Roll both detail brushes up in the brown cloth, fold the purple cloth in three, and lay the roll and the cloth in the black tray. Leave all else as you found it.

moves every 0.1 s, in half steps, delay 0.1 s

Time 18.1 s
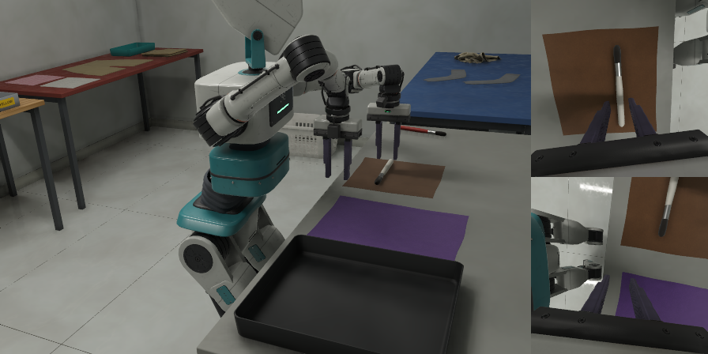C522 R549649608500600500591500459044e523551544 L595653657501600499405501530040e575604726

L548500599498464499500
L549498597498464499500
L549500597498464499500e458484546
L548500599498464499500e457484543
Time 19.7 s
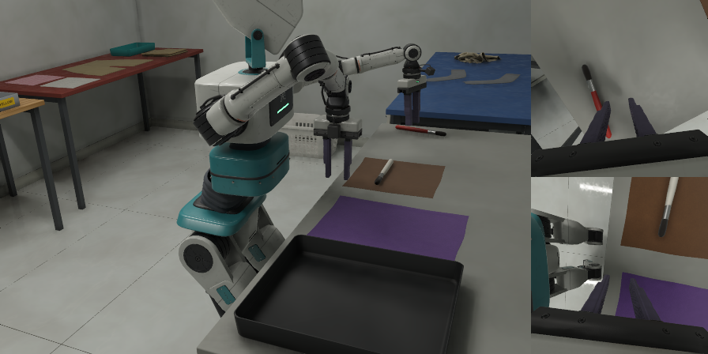C522 R549649608500600500591499459044e523551544 L637652744505600493431499428040e559599746

L530530551502480496500
L518522527
L507506508503498499500
hold
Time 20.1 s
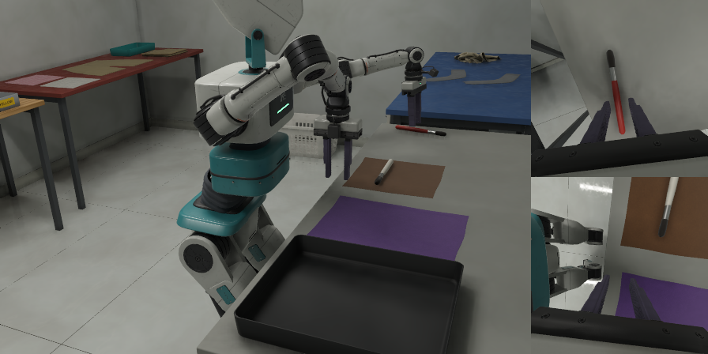C522 R549649608500600500591500459044e523551544 L642657754507600494440499420040e565599740

hold
L496516512500498500500
L489530521500496500500
L492532516
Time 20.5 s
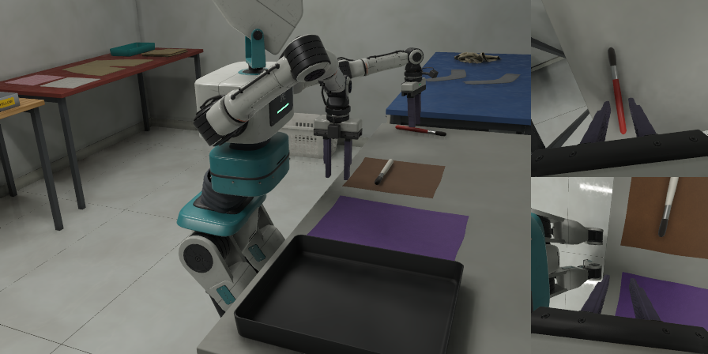C522 R549649608500600500591500459044e523551544 L641659756507600495441500419040e565599740

L498526504
L501516498
Le499494502
L500500500
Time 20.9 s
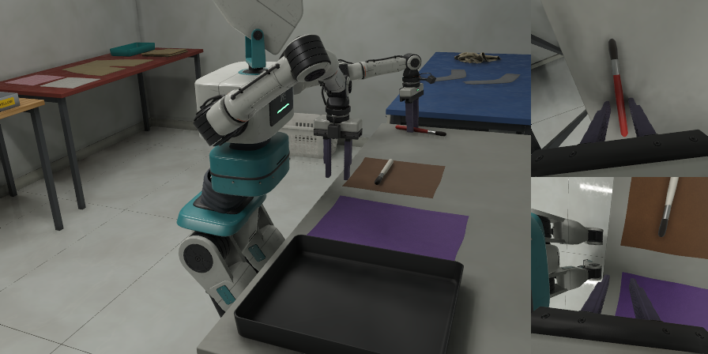C522 R549649608500600500591500459044e523551544 L641664757507600495442500419040e564602741

L499498502500500500460
L500500500
hold
hold
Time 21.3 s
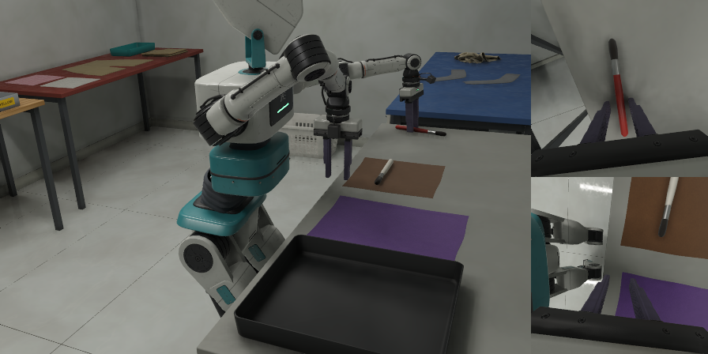C522 R549649608500600500591500459044e523551544 L641663757507600495442500419034e563601741

hold
hold
L499494497
R500500504 L493466487500504500500
R501500507 L484440474500512500500
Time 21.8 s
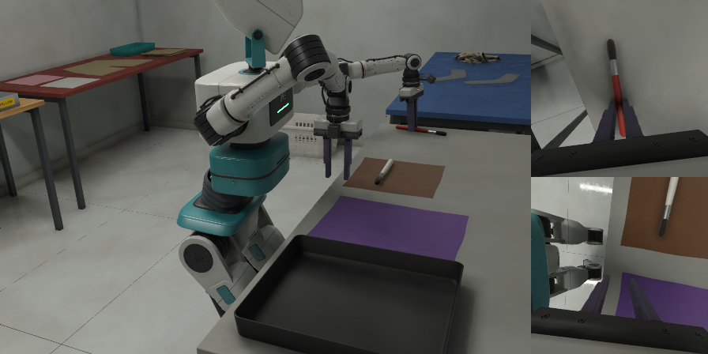C522 R549649608500600500591500459044e523551544 L641663757507600495442500419015e563600741

R502500510 L470452449500522500500
R502500510 L456480423500530500500
R502500510 L450496414499534502500
R502500510 L449500411496536503500
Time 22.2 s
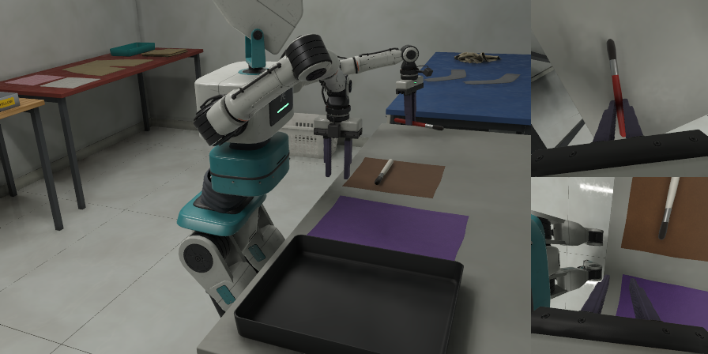C522 R549649610500600500591500459044e524551546 L635654746507600495430501429015e556599748

R503500508 L449500411497536501500
R501500507 L449500411497536501500
R500500509 L449500411497536501500
R500500509 L451502412499536502500
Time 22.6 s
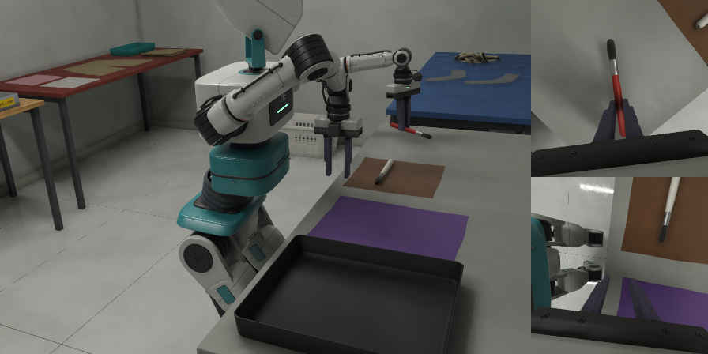C522 R549649612500600500591500458044e525551548 L624654727505600493413501450015e549598753

R501500507 L451500412499536502500
R502500505 L451500412499536502500
R501500507 L451500412499536502500
R501500507 L451500412497536501500e516500490
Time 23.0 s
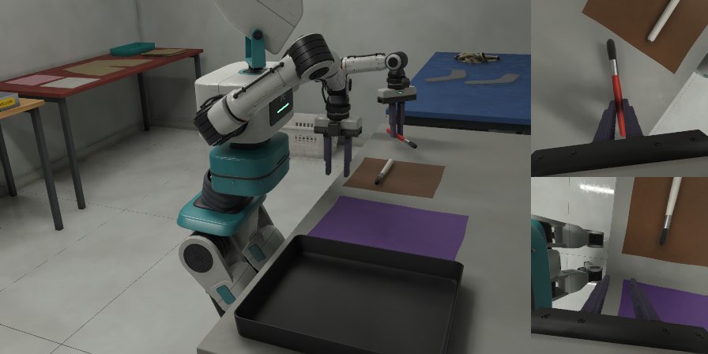C522 R549649613500600500591500459044e526551549 L613654707503600492403501475015e549598753

R502500505 L451500412497534501500
R502500505 L450498414499534502500
R502500505 L450500414499536502500
R502500505 L452500414499536502500
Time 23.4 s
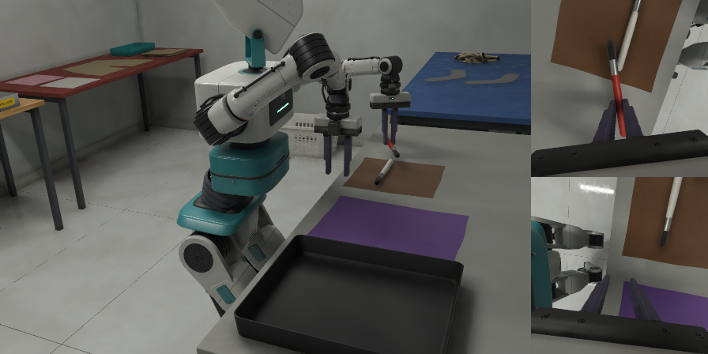C522 R550649615500600500591500459044e527551550 L602654688500600492400500502015e553599750

R502500505 L452500414499534502500
R500500504 L452502414498534499500e542512458
R500500504 L456514423498532499500e538510461
R500500504 L463530436499526502500
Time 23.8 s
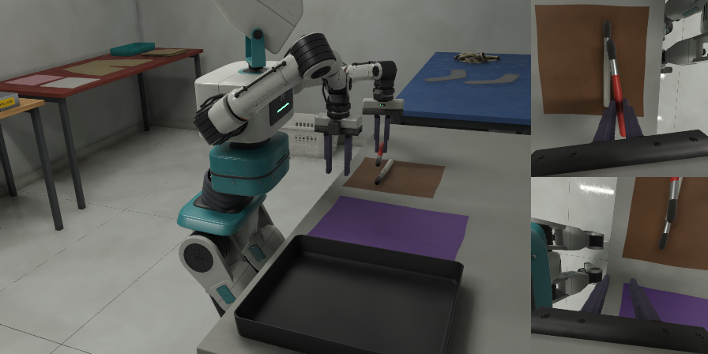C522 R550649616500600500591500458044e527551551 L591654669498600492404500529015e563603742

R500500504 L477542461499516502500
R502498505 L492544485500506500511
L496528498
L500508500
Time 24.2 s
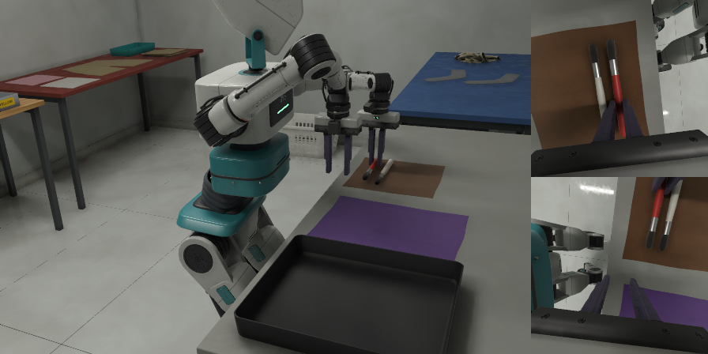C522 R550649617500600500591499459044e527552552 L586662660497600493409500541015e567606736

hold
hold
hold
R517510529e516506531 L499472502
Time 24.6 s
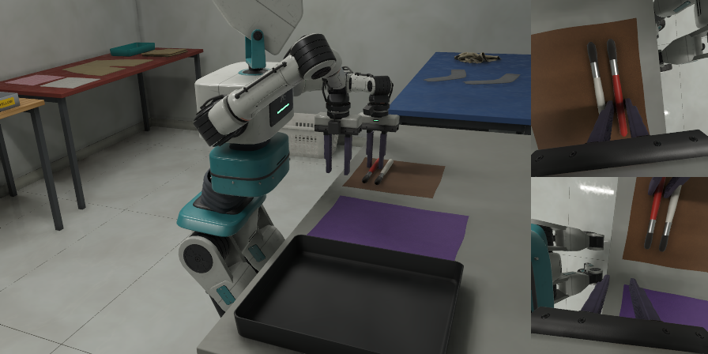C522 R550649617500600500591500459044e527552552 L586663660497600492409500541026e567607736

R533518558e531516559 L495446509500500500518
R542522571e536526570 L482456527504500497500
R542522571e530530569 L468482544509500496500
R537520564e522530561 L465498547511500497500
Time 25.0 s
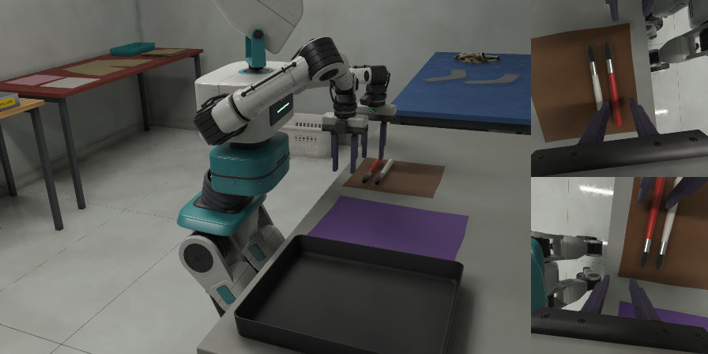C522 R557653629500600499591500459044e533555563 L583655664498600494409501541044e566603738

R530516551e517526549 L470506541508500497500
R518508530e509514527 L481508524505500498500
Re501504507
L500500500
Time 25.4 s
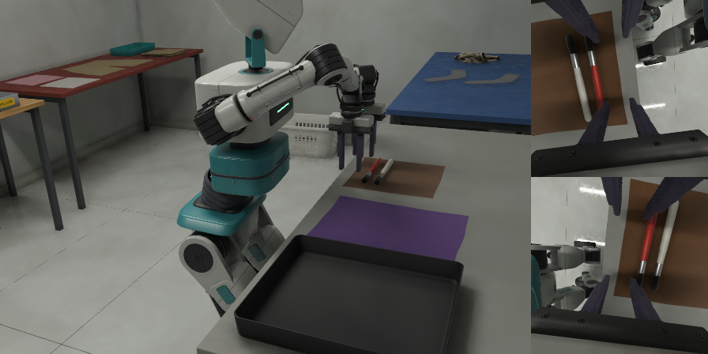C522 R562656638500600499591500459044e536560574 L577656671501600500409501541044e561602743

R500500500502500501500
hold
hold
R506518497 L505518498
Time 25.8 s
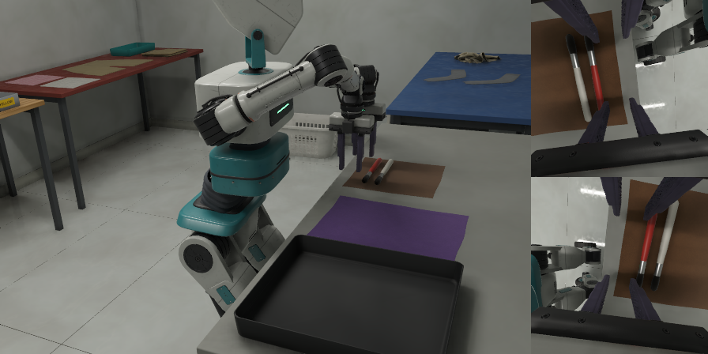C522 R562656638500600500591500459044e537561573 L578656671500600500409500541044e561602743

R509534496 L509534496
R506536497 L508536497
R502530501 L503530499
R500522500 L500522500
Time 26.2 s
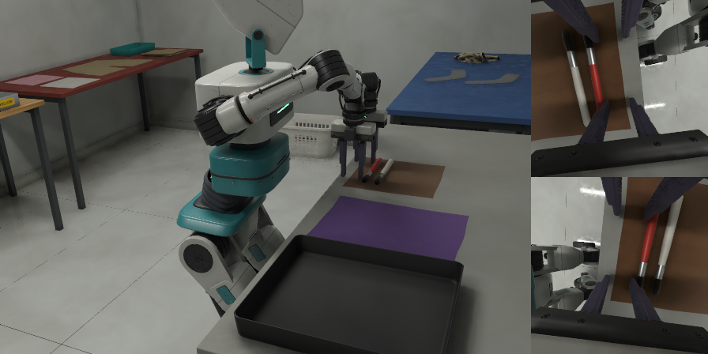C522 R564662638500600500591501459044e538564574 L579662670500600500409500541044e561604743

R500514500500500500487 L500514500500500500486
R503508499 L503506499
R506508497500500500474 L506506497500500500473
R509508496 L509506496
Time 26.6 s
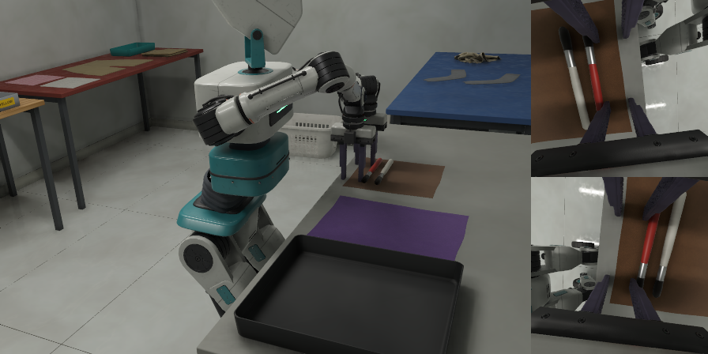C522 R564664637501600500591499459034e539565574 L579664670501600500409501541030e561605743

R505508496501500503490 L506506497501500503490
R507508495501500503491 L508506497
R510508494499500502494 L511506497500500500495
L508506497500500500495
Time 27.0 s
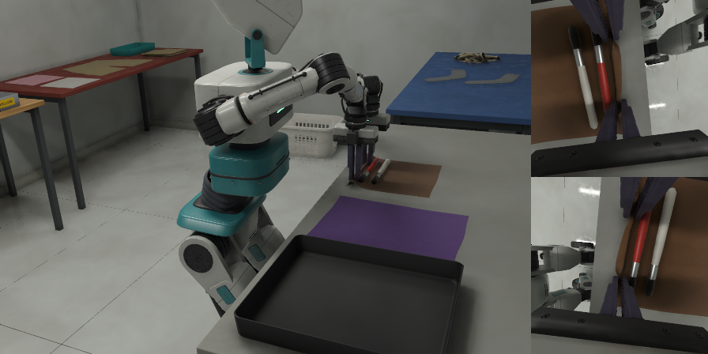C522 R566664637500600500591500459004e539566574 L581664669501600500409501541006e562605742

R502508496500500500495
hold
hold
hold
R502488496 L503488499
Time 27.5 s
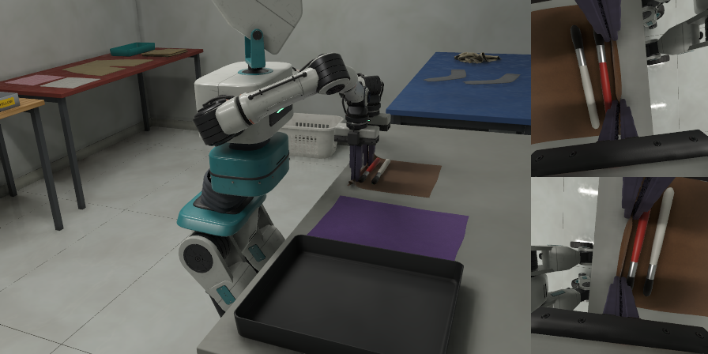C522 R567664637501600500591500459002e539566573 L582664669500600500409501541005e562605741

R507470495 L507470499
R515460492 L517460493
R524464488 L526462489
R540476480 L539474482
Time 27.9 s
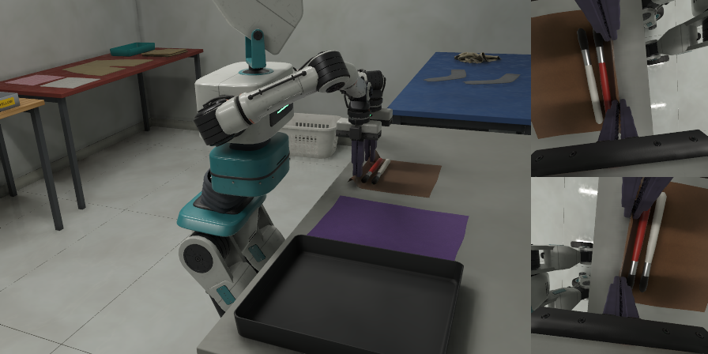C522 R568659636500600500591500459002e538564572 L584659668500600499409501541005e564604740

R550488476 L549488478
R550502476 L550502476
R545512478 L547510479
R536518483e506514505 L538516483
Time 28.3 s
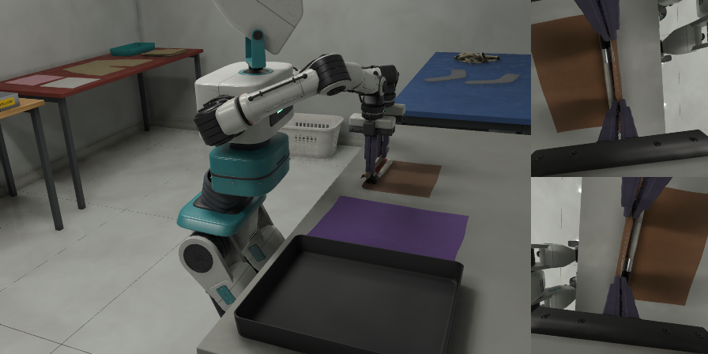C522 R578656631500600500591500459002e539567570 L593656664500600500409500541005e570605733

R526520489498500499518 L526520489501500498515
R514512494 L513514496
L505506498
hold
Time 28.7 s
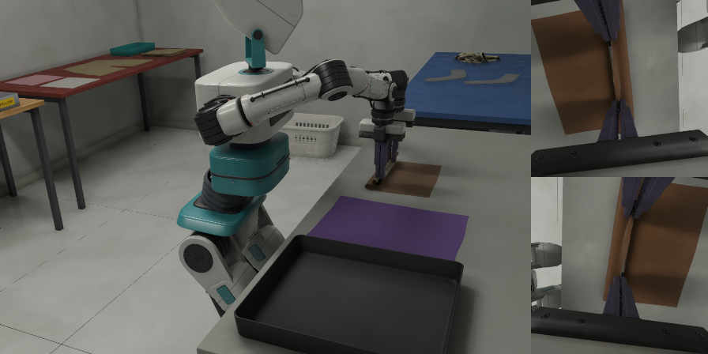C522 R584659628500600500591500459002e540570572 L599659661500600500409500541009e572606729

hold
hold
R503502499500500500504 L503500499500500500504
R518510491 L518508491
